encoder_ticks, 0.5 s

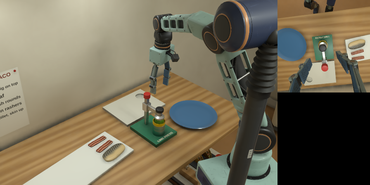R joints -63 23 -54 97 20 70 152, 468 165 280, 1 1 -100, -53 85 0, 80. Torso joints 407. Base. Camera -643 655 1025, 79 -28 -54, -33 -94 1
1333,2305,1433,3150,2272,2841,3783,80,407,0,0,2048

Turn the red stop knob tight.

1292,2269,1406,3184,2245,2843,3764,80,407,0,0,2048
